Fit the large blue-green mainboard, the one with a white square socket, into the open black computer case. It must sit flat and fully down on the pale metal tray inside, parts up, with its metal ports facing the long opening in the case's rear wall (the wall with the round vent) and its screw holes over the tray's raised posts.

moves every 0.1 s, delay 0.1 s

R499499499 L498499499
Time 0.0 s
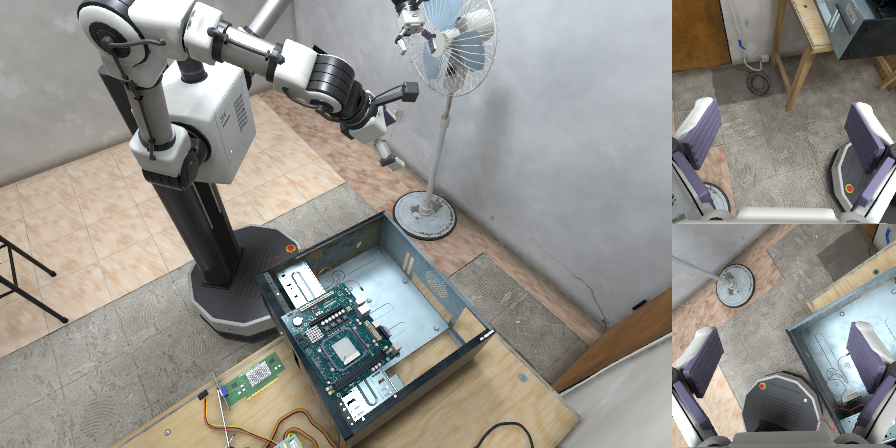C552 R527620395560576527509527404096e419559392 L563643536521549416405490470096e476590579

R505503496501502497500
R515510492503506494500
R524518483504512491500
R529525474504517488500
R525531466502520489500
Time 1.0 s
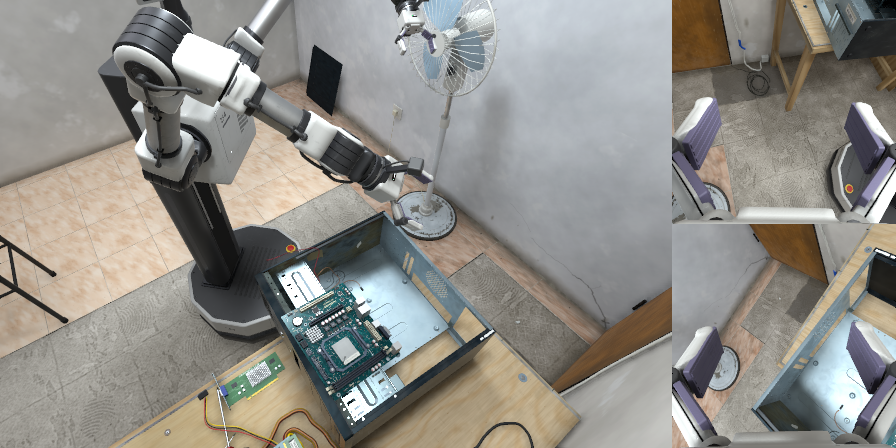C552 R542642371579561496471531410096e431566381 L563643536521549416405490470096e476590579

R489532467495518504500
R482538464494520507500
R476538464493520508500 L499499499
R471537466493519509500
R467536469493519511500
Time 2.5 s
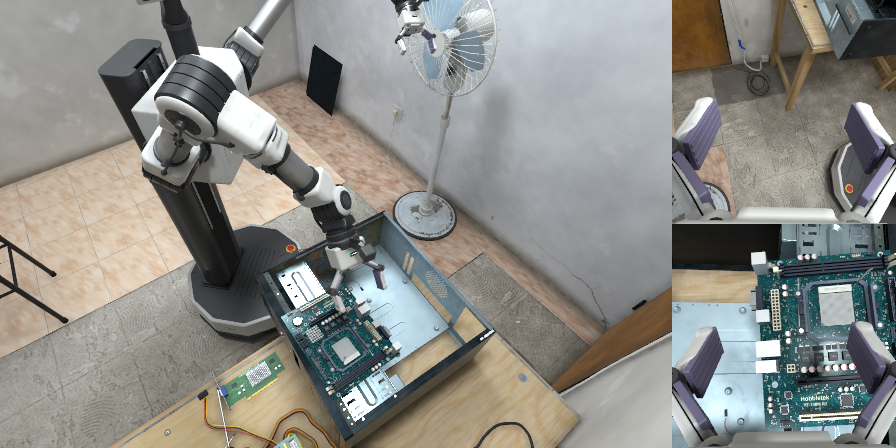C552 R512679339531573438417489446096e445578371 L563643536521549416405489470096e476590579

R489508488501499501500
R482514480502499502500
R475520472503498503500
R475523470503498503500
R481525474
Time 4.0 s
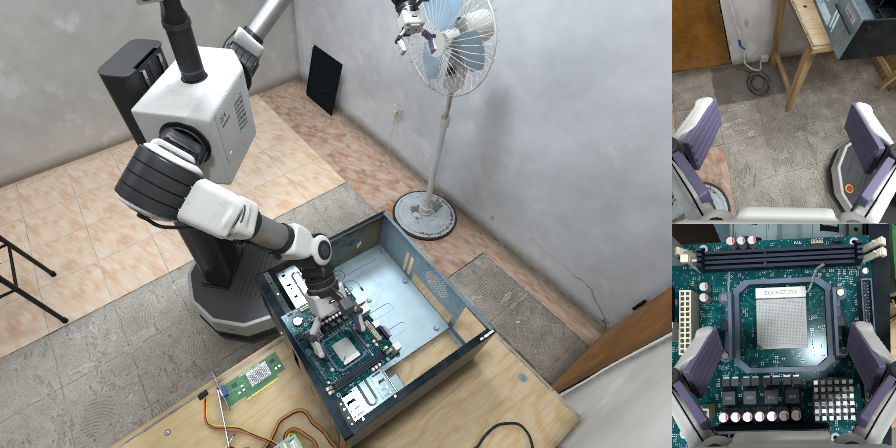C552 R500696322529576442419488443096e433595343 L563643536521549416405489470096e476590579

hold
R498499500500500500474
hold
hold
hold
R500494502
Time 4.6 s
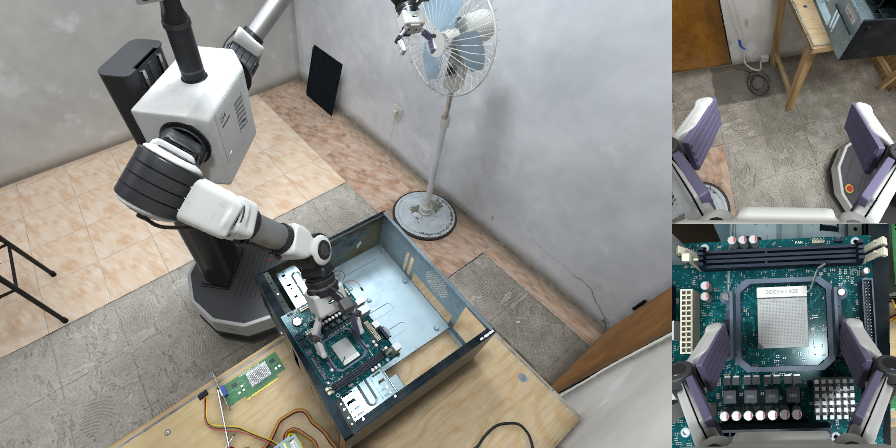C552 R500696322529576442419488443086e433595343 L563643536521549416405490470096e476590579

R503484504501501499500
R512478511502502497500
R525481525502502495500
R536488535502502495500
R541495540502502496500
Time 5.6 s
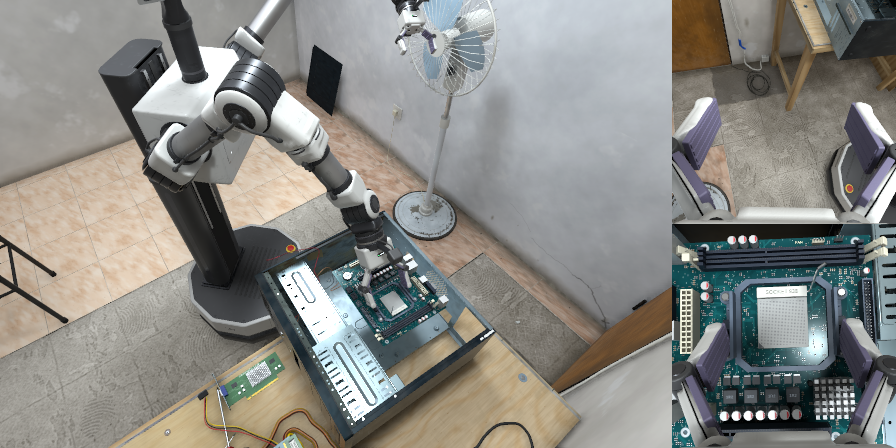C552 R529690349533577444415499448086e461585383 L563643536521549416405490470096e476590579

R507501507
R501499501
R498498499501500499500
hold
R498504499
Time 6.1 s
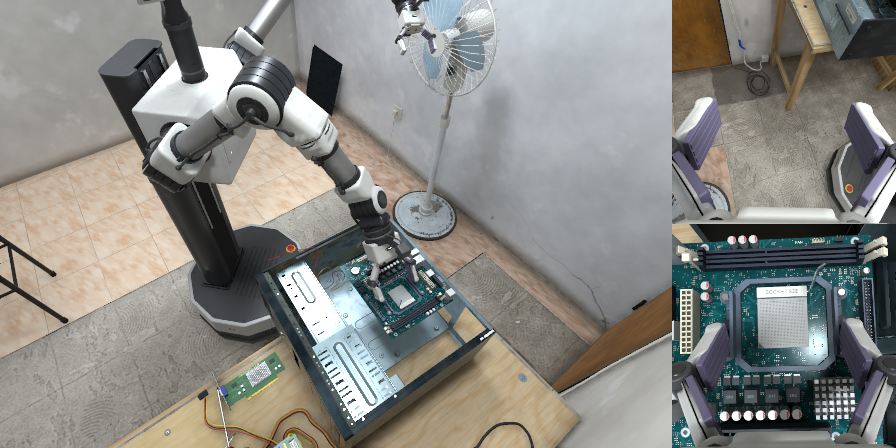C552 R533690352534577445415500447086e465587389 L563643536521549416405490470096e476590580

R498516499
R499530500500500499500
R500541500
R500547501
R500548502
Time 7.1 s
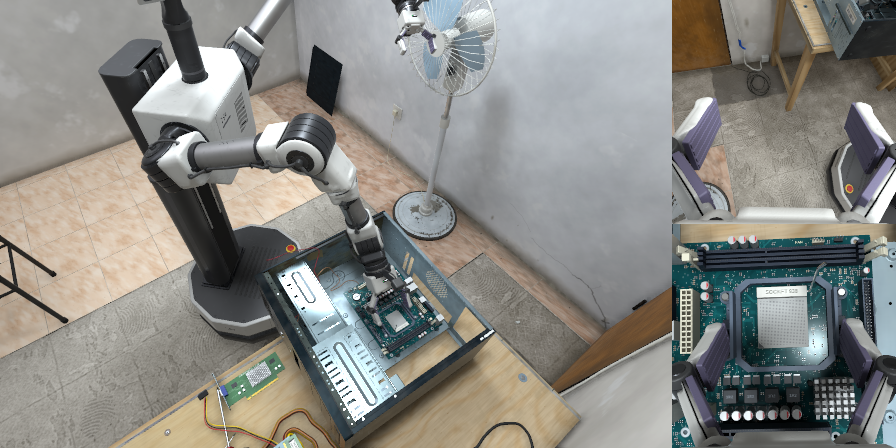C552 R535729353534576445415500448086e482614389 L563643536521549416405490470096e476590580

R508507507
R507501506
hold
R500498501
hold
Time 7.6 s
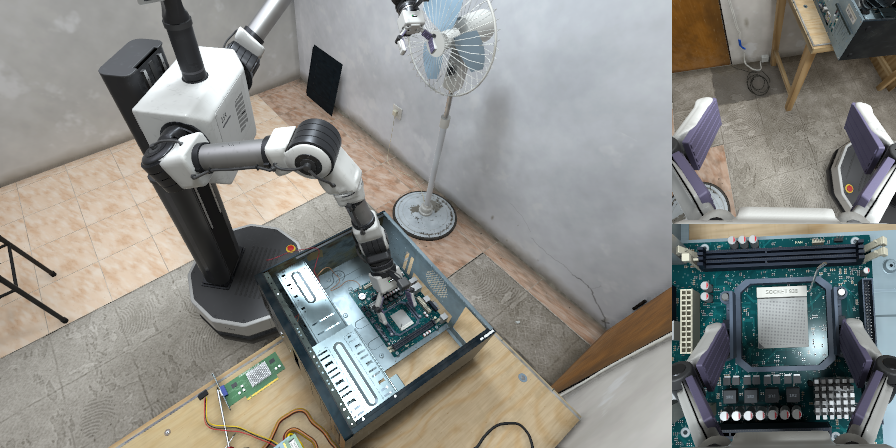C552 R539732356534576445415500447086e485620392 L563643536521549416405489470096e476590580

hold
hold
hold
R497498499
hold
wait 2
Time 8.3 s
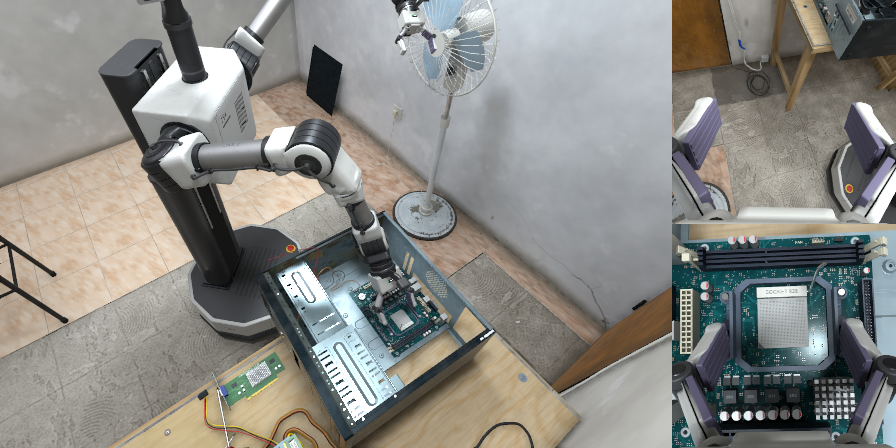C552 R539732356534576445415500447086e485620392 L563643536521549416405489470096e476590580

hold
R500499500
R500500501
R499501501
R499501500
R498501500
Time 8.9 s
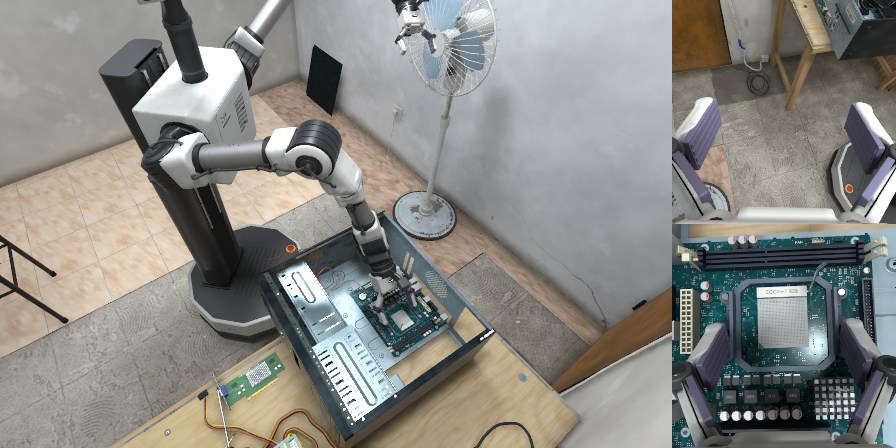C552 R540733356534576445415500447086e485621392 L563643536521549416405489470096e476590580

R498502500
R498499500
hold
R499499499
hold
hold
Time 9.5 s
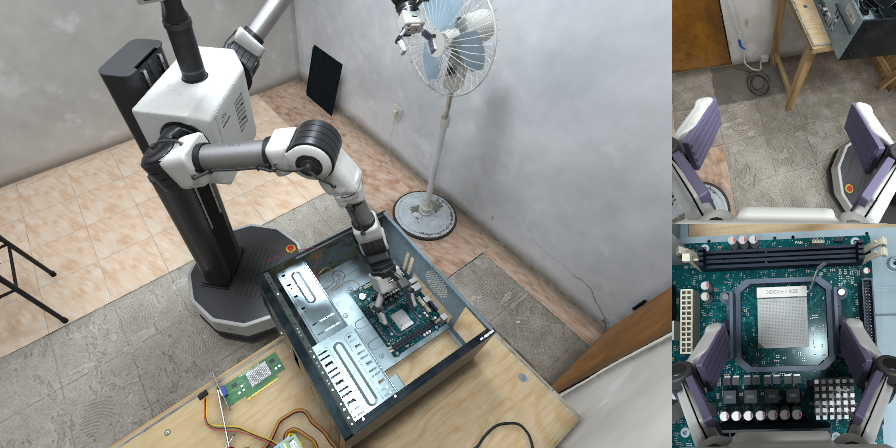C552 R540733356534576445415500447086e485621392 L563643536521549416405489470096e476590579

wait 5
R498499500500500500510
hold
hold
R499500499
R499499499
R498490500
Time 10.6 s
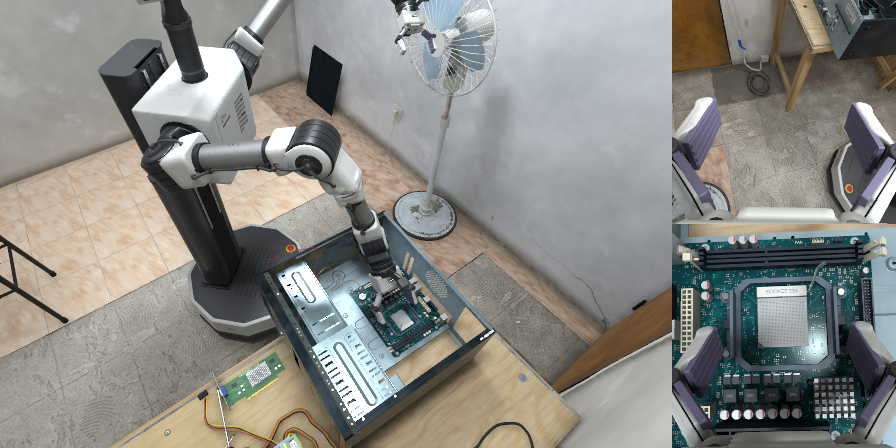C552 R540733356534576445415500447096e485621392 L563643536521549416405489470096e476590580

R497478500
R495465499
R493455498499500499500
R492448497
R491448498498500499500
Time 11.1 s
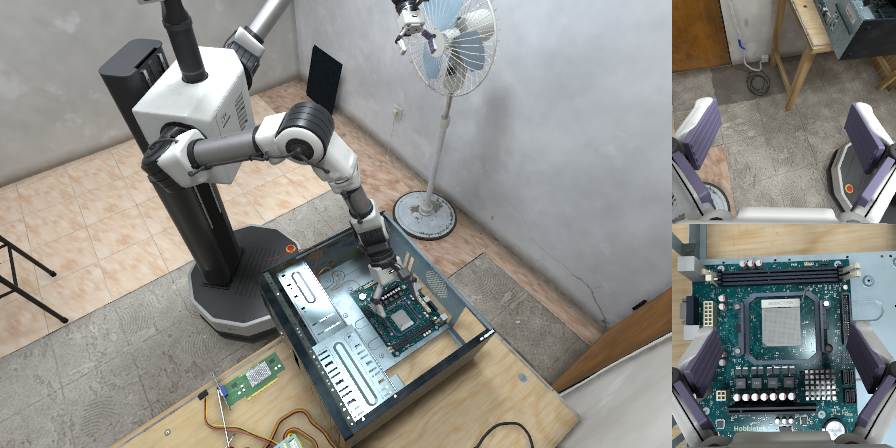C552 R538719356535576445415500447096e481609392 L563643536521549416405489470096e476590580

R490447501497500498500
R489448505495501498500
R488449509494501497500
R488452511493501496500
R490460510494500496500
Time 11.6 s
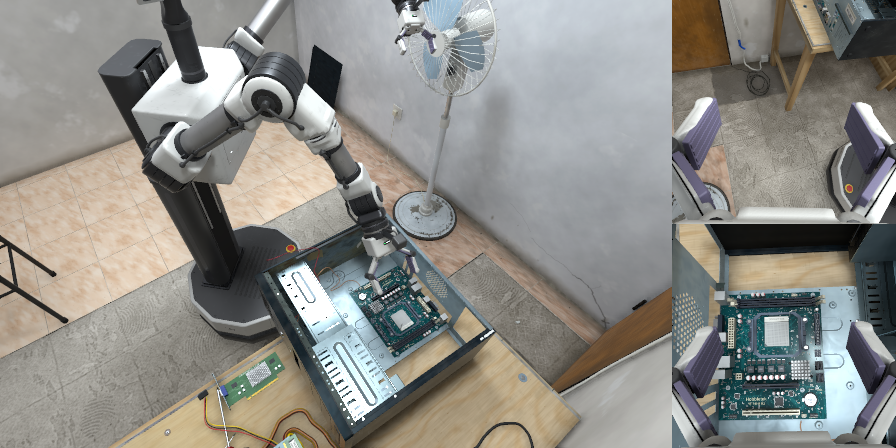C552 R533691358538570440415500447096e468588398 L563643536521549416405489470096e476590579

R492471507495500498500
R495485503
hold
hold
hold
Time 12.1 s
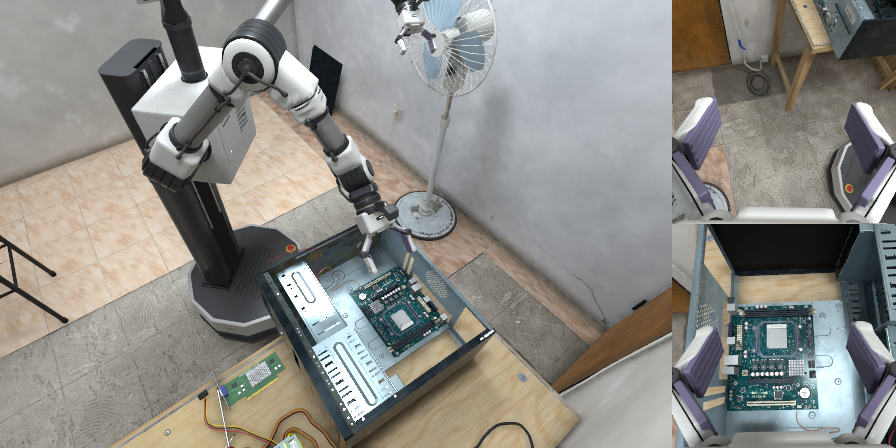C552 R530678362540564435415500447096e461580406 L563643536521549416405489470096e476590579

hold
hold
hold
hold
hold
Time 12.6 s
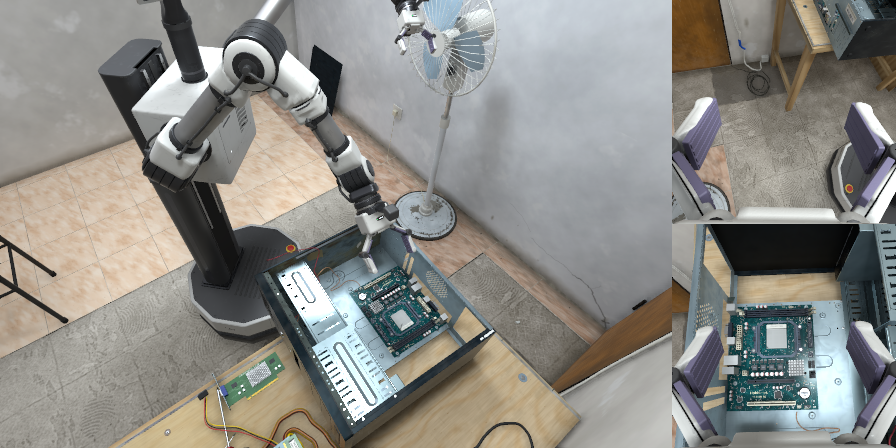C552 R530678362540564435415500447096e461580406 L563643536521549416405489470096e476590579

hold
hold
hold
hold
hold
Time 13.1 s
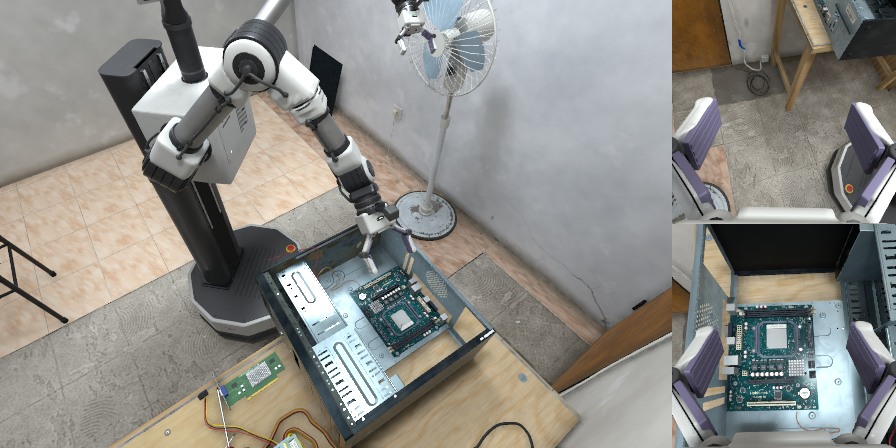C552 R530678362540564435415500447096e461580406 L563643536521549416405489470096e476590579

hold
hold
hold
hold
hold
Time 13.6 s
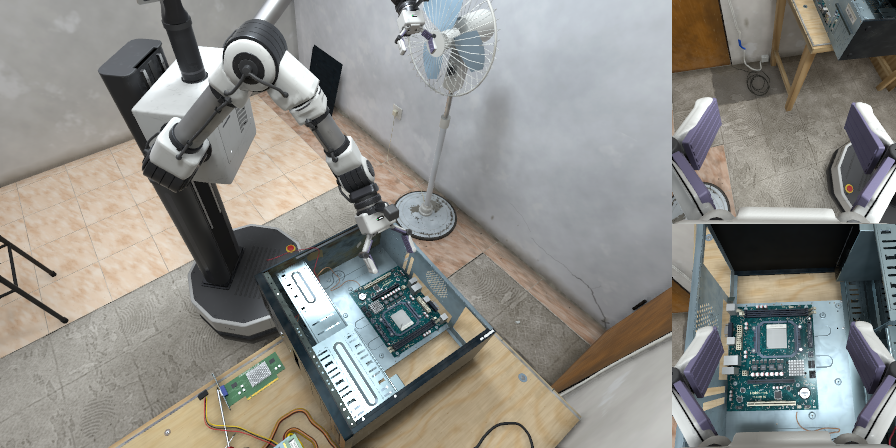C552 R530678362540564435415500447096e461580406 L563643536521549416405489470096e476590579

done
